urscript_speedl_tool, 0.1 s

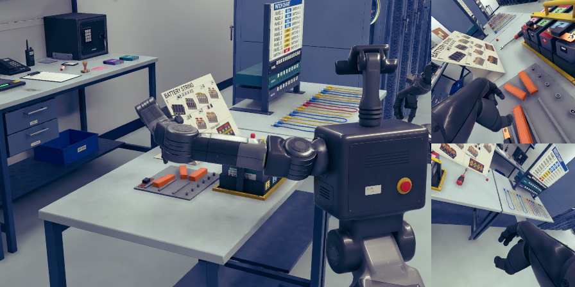R 688 587 2089, 0 100 1, -47 -1 88, 32, tips 15 24 124, 24 71 126, 6 70 125, -10 40 66, -22 39 60. L -158 701 1969, 1 100 1, -40 1 -92, 24, tips 15 -20 125, 15 -74 125, 6 -44 74, -10 -41 66, -21 -39 59. Base. Camera 792, 0 31 95, 100 0 0

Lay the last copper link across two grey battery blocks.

speedl(in_tool([0.000, 0.000, 0.000, 0.00, 0.00, 0.00]), a=5) # right
rq_move(170) # right
set_thumb([0.000, 0.000, 0.000]) # right
set_index([0.000, 0.000, 0.000]) # right
set_middle([0.000, 0.000, 0.000]) # right
set_ring([0.000, 0.000, 0.000]) # right
set_little([0.000, 0.000, 0.000]) # right
speedl(in_tool([-0.161, 0.157, 0.054, 0.01, -0.05, -0.13]), a=5) # left
rq_move(193) # left
set_thumb([0.000, 0.000, 0.000]) # left
set_index([0.000, 0.000, 0.000]) # left
set_middle([0.000, 0.000, 0.000]) # left
set_ring([0.000, 0.000, 0.000]) # left
set_little([0.000, 0.000, 0.000]) # left
set_base([0.000, 0.000, 0.00])
